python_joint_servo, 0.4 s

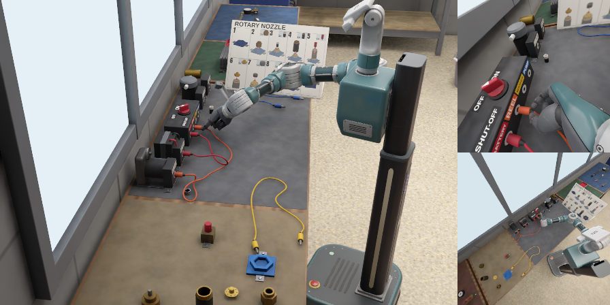R joints 77 2 -87 83 32 -94 171, 628 153 42, 61 46 -65, 33 -89 -32, 0, tips 12 42 121, 15 66 126, 7 45 63, -11 43 56, -22 42 51. Torso joints 615. Base. Camera -376 1872 1128, 39 -76 -52, -89 -46 0
arm.servo_j([1.349, 0.035, -1.516, 1.457, 0.563, -1.647, 2.992])
arm.gripper.move(0.000)
arm.move_thumb(0.012, 0.042, 0.121)
arm.move_index(0.015, 0.066, 0.126)
arm.move_middle(0.007, 0.045, 0.063)
arm.move_ring(-0.011, 0.043, 0.056)
arm.move_little(-0.022, 0.042, 0.051)
torso.move(0.615)
base.move(0.000, 0.000, 0.000)

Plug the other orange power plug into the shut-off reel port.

arm.servo_j([1.326, 0.038, -1.496, 1.462, 0.542, -1.662, 2.976])
arm.gripper.move(0.003)
arm.move_thumb(0.015, 0.033, 0.124)
arm.move_index(0.016, 0.060, 0.125)
arm.move_middle(0.007, 0.044, 0.075)
arm.move_ring(-0.010, 0.040, 0.066)
arm.move_little(-0.021, 0.039, 0.060)
base.move(0.000, 0.000, -0.001)
